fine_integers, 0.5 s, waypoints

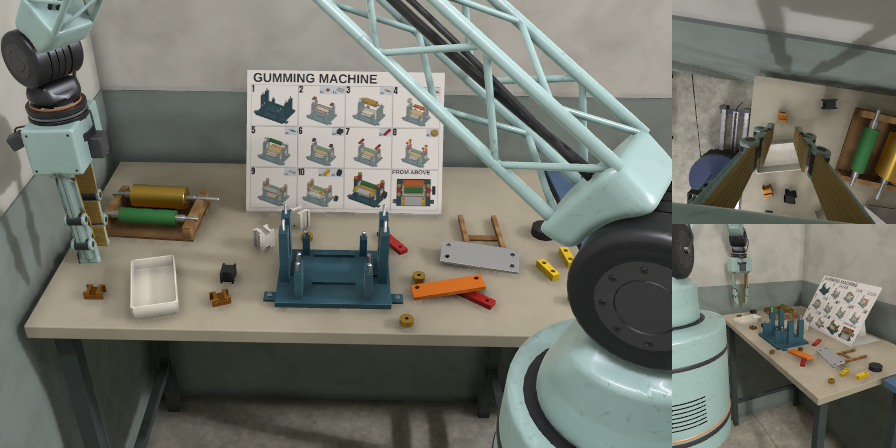R 756 -481 933, -4 0 -100, 1 -100 0, 40. Base. Camera 319 509 1627, 1 -84 -55, -100 -2 1
75592,-48072,93345,-31382,-184,559,4029,0,0,0

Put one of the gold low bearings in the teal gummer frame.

77029,-47806,88766,-31416,-1,-92,4028,-25,1,-3
